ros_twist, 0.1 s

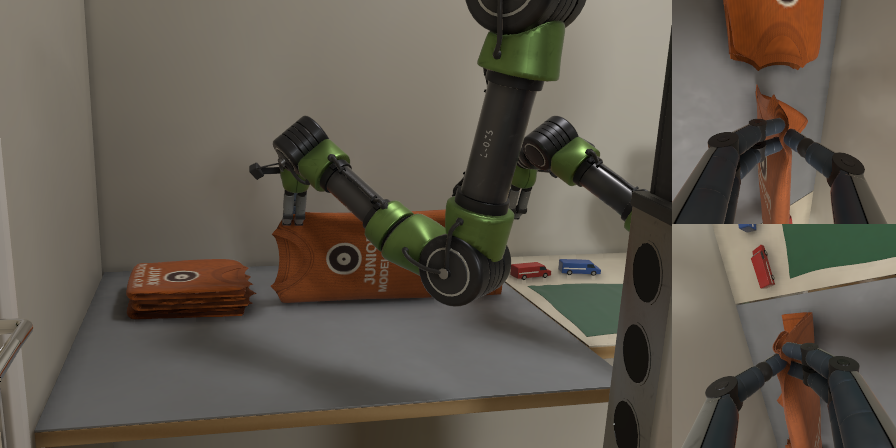R 572 99 997, 48 9 -87, -87 -8 -49, 0, tips 0 -5 142, 12 7 144, -12 8 144. L 495 533 996, 48 9 -87, 87 8 49, 0, tips 0 8 142, 12 -8 144, -12 -7 144. Base. Camera -813 463 1307, 97 -1 -24, -1 -100 2

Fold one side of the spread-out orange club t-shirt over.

right_twist: {linear: {x: -0.078, y: -0.009, z: -0.067}, angular: {x: 0.00, y: -0.11, z: 0.00}}
right_gripper: {position: 0.000}
right_thumb: {thumb_x: 0.000, thumb_y: 0.000, thumb_z: 0.000}
right_index: {index_x: 0.000, index_y: 0.000, index_z: 0.000}
right_middle: {middle_x: 0.000, middle_y: 0.000, middle_z: 0.000}
left_twist: {linear: {x: -0.062, y: -0.006, z: -0.070}, angular: {x: 0.03, y: -0.16, z: 0.08}}
left_gripper: {position: 0.000}
left_thumb: {thumb_x: 0.000, thumb_y: 0.000, thumb_z: 0.000}
left_index: {index_x: 0.000, index_y: 0.000, index_z: 0.000}
left_middle: {middle_x: 0.000, middle_y: 0.000, middle_z: 0.000}
cmd_vel: {linear: {x: 0.000, y: 0.000}, angular: {z: 0.00}}
